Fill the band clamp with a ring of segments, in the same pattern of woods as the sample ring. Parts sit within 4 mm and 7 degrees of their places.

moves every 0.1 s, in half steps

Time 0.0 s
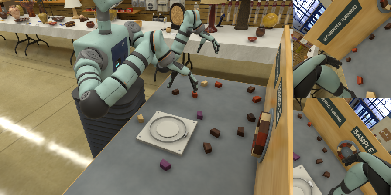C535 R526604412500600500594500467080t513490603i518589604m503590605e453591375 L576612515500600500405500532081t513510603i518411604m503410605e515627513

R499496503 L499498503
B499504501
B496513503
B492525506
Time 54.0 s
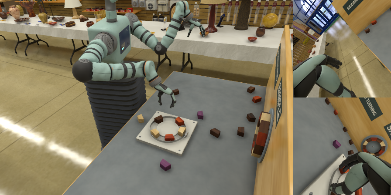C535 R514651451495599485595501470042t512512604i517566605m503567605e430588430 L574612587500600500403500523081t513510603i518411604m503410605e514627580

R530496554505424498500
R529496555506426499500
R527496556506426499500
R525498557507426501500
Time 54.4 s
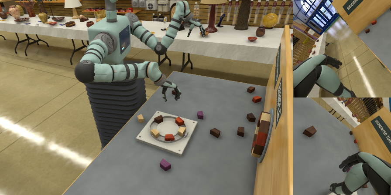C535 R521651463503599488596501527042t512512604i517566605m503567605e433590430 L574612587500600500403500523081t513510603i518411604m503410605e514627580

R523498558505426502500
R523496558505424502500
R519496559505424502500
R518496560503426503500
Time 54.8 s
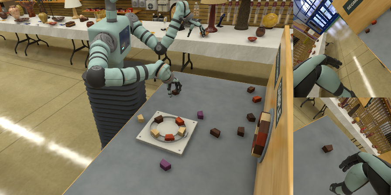C535 R526651475506600495566500575042t512512604i517566605m503567605e443597431 L574612587500600500403500523081t513510603i518411604m503410605e514627580

R516498561502426504500
R514498562502426504500
R512500562502426505500
R510510563501426506500
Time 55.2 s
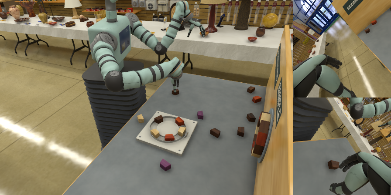C535 R529651489504600500514500599042t512512604i517566605m503567605e461606437 L574612587500600500403500523081t513510603i518411604m503410605e514627580

R510520561500428504500
R506526554499438503500
R502528545497450503500
R501522532499464503500
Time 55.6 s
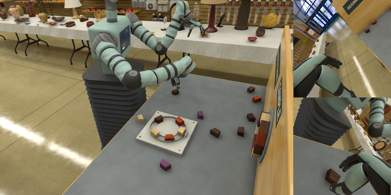C535 R531657501501600500465500594042t512512604i517566605m503567605e477611447 L574612587500600500403500523081t513510603i518411604m503410605e514627579

R500512520498476501500
R498504510
hold
hold
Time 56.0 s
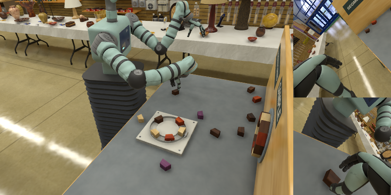C535 R531659503500600500455500590042t512512604i517566605m503567605e480612450 L574612587500600500403500523081t513510603i518411604m503410605e513627579

R498496501
R498496501500500500500
R498502501t501505500i500496500m500496500
R498518501t501510500i500490500m500491500
R500528500500502500500t500513500i500488500m500488500
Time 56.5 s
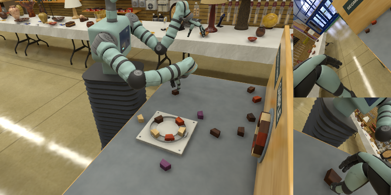C535 R531661503500600500455500590035t513516604i517563605m503563605e480614450 L574612587500600500403500523081t513510603i518411604m503410605e513627579

R500522500t500503500i500496500m500497500
R498512501t500507499i500496499m500498500
R496504502t501514496i500491497m500497498
Rt502521493i500486495m500493497
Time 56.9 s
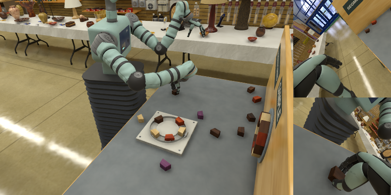C535 R531665503500600500456500590021t513523604i517557605m503558605e480616451 L574612587500600500403500523081t513510603i518411604m503410605e514627579

R499498503i500487496
Ri499486496m501493498
hold
R499492503
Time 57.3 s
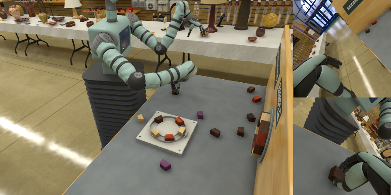C535 R531665503500600500456500590020t513524604i517556605m504557605e480616451 L574612587500600500403500523081t513510603i518411604m503410605e514627579

R499480503
R498468495500502500500
R494456472500512500500
R491448445500524500500
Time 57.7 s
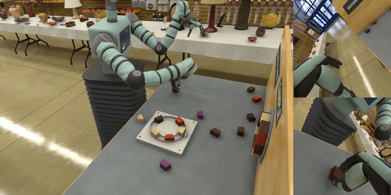C535 R531659500500600500460500592020t513524604i517556605m504557605e478612448 L574612587500600500403500523081t513510603i518411604m503410605e513627579

R486446419500534500500
R483456401500540500500
R483476396500544500500
R481492397500544500500
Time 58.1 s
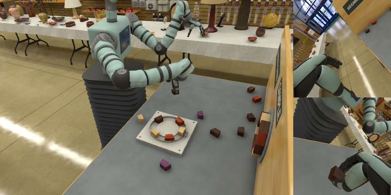C535 R528651479500600500489500599020t513524604i517556605m504557605e464604437 L574612587500600500403500523081t513510603i518411604m503410605e513627579

R479496398500544500500
R477496399500544500500
R477498399498544501500
R476498406498542501500
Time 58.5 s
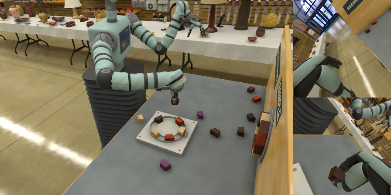C535 R524651455500600500523500597020t513524604i517556605m504557605e449600432 L574612587500600500403500523081t513510603i518411604m503410605e514627579

R476496416500536500500
R480498430500530500500
R485502450498522501500
R490504472498514501500
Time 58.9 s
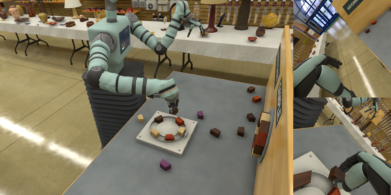C535 R520651439500600501545499589020t513524604i517556605m504557605e442597431 L574612587500600500403500523081t513510603i518411604m503410605e514627580

R495500489
hold
hold
R500516504
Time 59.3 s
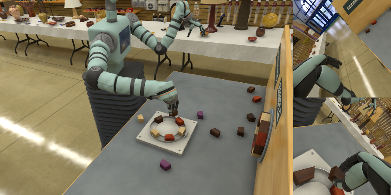C535 R520652437500600500548500588020t513524604i517556605m504557605e441597430 L574612587500600500403500523081t513510603i518411604m503410605e514627580

R502532504499502503500
R503532501
R501524502
R499516503
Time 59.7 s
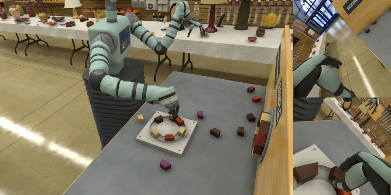C535 R520658437499600500548501587020t513524604i517556605m504557605e443601431 L574612587500600500403500523081t513510603i518411604m503410605e514627580

R500510504
R500504504
hold
hold
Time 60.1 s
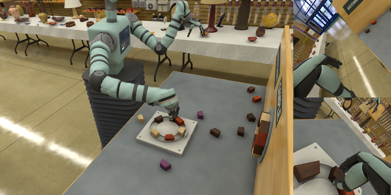C535 R520661437499600500549501587020t513524604i517555605m504556605e443602431 L574612587500600500403500523081t513510603i518411604m503410605e514627580

Rt502515496i500490497m500496499
Rt501505499i500497499m500499500
Rt500499500i500501500m500501500
Rt500499500i500501500m500501500
Rt500499500i500502500m500502500
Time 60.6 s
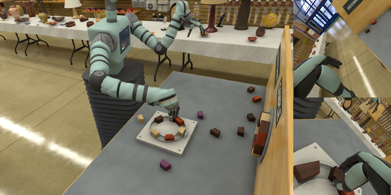C535 R520661437499600500549501587022t513522604i517557605m504557605e443602431 L574612587500600500403500523081t513510603i518411604m503410605e514627580

Rt500498500i500503500m500503500
Rt500494500i500506500m500506500
Rt500490500i500508500m500508500
Rt500492500
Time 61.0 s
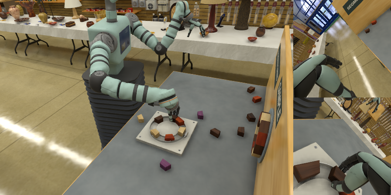C535 R520661437499600500548501587034t513516604i517562605m504563605e443602431 L574612587500600500403500523081t513510603i518411604m503410605e514627580

Rt500496500
hold
hold
R499492503
R499474503
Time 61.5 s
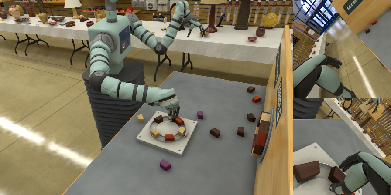C535 R520661437499600500549501587041t512512604i517566605m504566605e443602431 L574612587500600500403500523081t513510603i518411604m503410605e514627580

R499458503500502500500
R496462502500516500500
R494470501500532500500
R490468502502548499500e463454495
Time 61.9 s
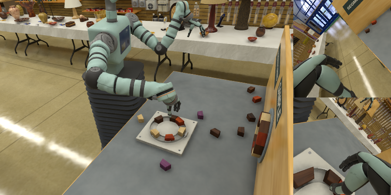C535 R520653437499600500559501581041t512512604i517566605m504566605e439596430 L574612587500600500403500523081t513510603i518411604m503410605e514627580

R490464502501562497500
R491460504499566498500
R491458504500566500500
R491460504500566500500
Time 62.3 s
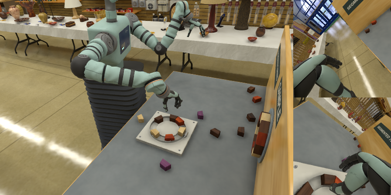C535 R518646437499600500590501543041t512512604i517566605m504567605e429581431 L574612587500600500403500523081t513510603i518411604m503410605e514627580

R491460504499566498500
R491460504499566498500
R491460504500566500500
R493460503500568500500
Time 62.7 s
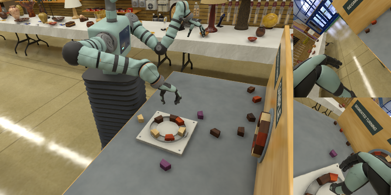C535 R517638437499600500600501500041t512512604i517566605m504567605e424569434 L574612587500600500403500523081t513510603i518411604m503410605e514627580

R492460501500566500500
R494462501499560498500
R494470501499552498500
R495478502500538500500
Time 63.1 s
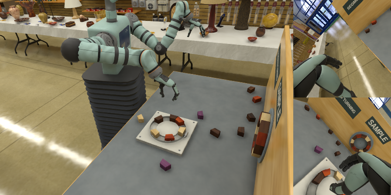C535 R515630437500600499586500450041t512512604i517566605m504567605e424567434 L574612587500600500403500523081t513510603i518411604m503410605e514627580

R495484504500524500500
R497490503500512500500
hold
hold
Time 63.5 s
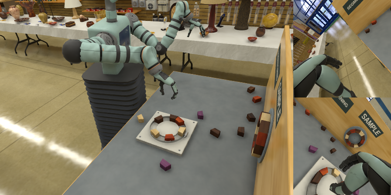C535 R515628437500600500580500440041t512512604i517566605m504567605e425568434 L574612587500600500403500523081t513510603i518411604m503410605e514627580

B500500499
B501500493
B503500480
B504499466
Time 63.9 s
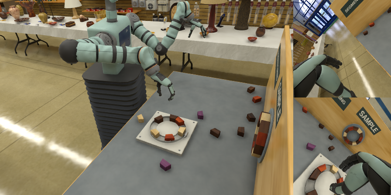C535 R510628434500600500578500437041t512512604i517566605m504567605e422568434 L576612581500600500404500527081t513510603i518411604m503410605e515627577

B505499454
B507499444
B508499436
B509498431
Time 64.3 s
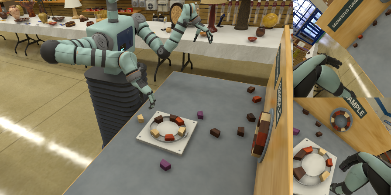C535 R488628421500600500565500424041t512512604i517566605m504567605e402568437 L579612554500600500410500544081t513510603i518411604m503410605e518627563

B509498430
B508498430
B508498434
B507499441
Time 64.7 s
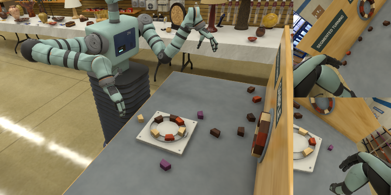C535 R459628412500600500548500412041t512512604i517566605m504567605e379568445 L576612522500600501422500562081t513510603i518411604m503410605e519627543

B506499450
B505499461
B503500475
B501500488
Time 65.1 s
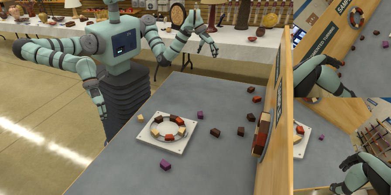C535 R445629409500600500538500408041t512512604i517566605m504567605e366568452 L573612507500600501429500570081t513510603i518411604m503410605e517627532

B501500493
B502501487
B503502476
B504503465
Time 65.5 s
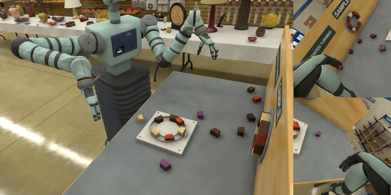C535 R437628409500600500533500406041t512512604i517566605m504567605e362568456 L571612500500600500433500574081t513510603i518411604m503410605e517627529

B505504454
B506504445
B507505438
B508505432
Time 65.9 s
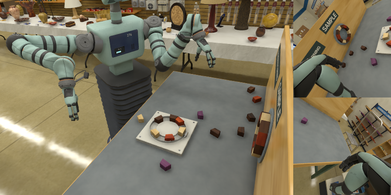C535 R417628411500600500518500402041t512512604i517566605m504567605e349568470 L563612480500600500445500583081t513510603i518411604m503410605e514627516

B509505428
B509505425
B508506425
B508506426
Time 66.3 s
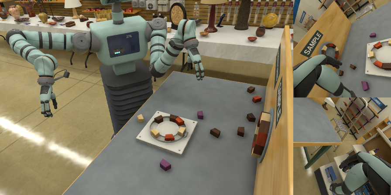C535 R385629422500600500492500400041t512512604i517566605m504567605e335568493 L543612451500600501468499595081t513510603i518411604m503410605e506627500

B508505428
B508505432
B507505439
B506504447
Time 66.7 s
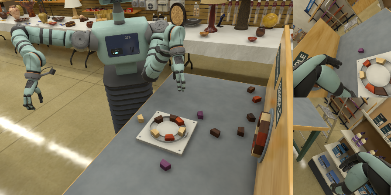C535 R364628434500600500474500403041t512512604i517566605m504567605e327568516 L525612434500600500486500599081t513510603i518411604m503410605e496627488

B505503456
B504502466
B503502476
B502501487
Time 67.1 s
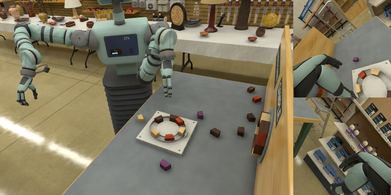C535 R352628444500600500463500407041t512512604i517566605m504567605e325568529 L512612425500600500497500600081t513510603i518411604m503410605e489627482

hold
hold
hold
hold
L520512500500508500500t500495501i500505501m500506500
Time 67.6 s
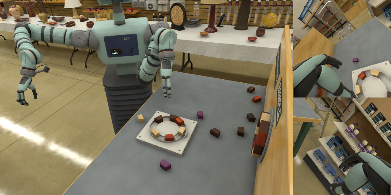C535 R352628444500600500463500407041t512512604i517566605m504567605e325568530 L512612425500600500497500600081t513510603i518411604m503410605e489627481

L541530495500518500500t500489501i500511501m500511500e549528498
L561550489500528500500t500489501i500512501m500512500e587544499
L579564485498536501500t500488500i500512500m500512500e624554509
L589570485499540503500t500489500i500511500m500512500e659556524
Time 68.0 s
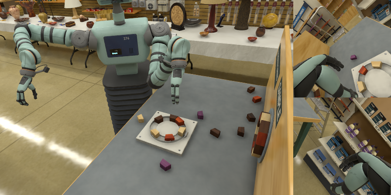C535 R352629444500600500463500407041t512512604i517566605m504567605e325568530 L521621422501600500514500599065t513500605i518422606m504421605e507635482

L590574487501542502500t500495500i500501500m500504500e670544539
L593578488500544500500t500490500i500505500m500504500e635522539
L592576486498544501500t500498500i500502500m500502500
L591576484497542503500t500496500i500504500m500505500
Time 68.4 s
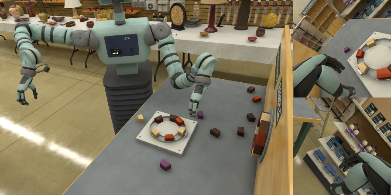C535 R352628444499600500463500407041t512512604i517566605m504567605e325568530 L542638419501600501545499589048t513490605i518429606m504429605e536640489

L589574483498542501500t500496500i500503500m500502500
L579566485497538499500t501483497i500511499m500506499
L567556488497532499500t500497500i500503500m500502500
L551540493497522499500t500504500i500499500m500501500
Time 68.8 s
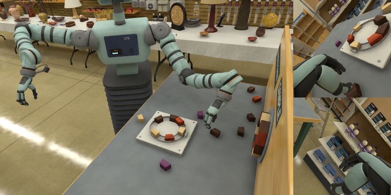C535 R352628443500600500463500407041t512512604i517566605m504567605e325568530 L562656415499600501572500569030t513479604i518438605m504435605e546634489

L533524494499514498500m500498500
L515510500499508498500
Lm500499500
hold
